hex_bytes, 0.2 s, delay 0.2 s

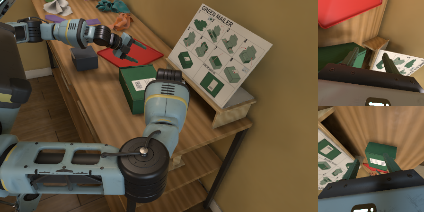R 96 569 715, 10 78 62, -80 43 -41, 70. L -24 618 1102, 82 50 29, 45 -86 24, 69. Base. Camera 747, 8 65 76, 99 -12 0

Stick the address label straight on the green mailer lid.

6947F096E83382F857BA88C787C73D8008008005E5800800800
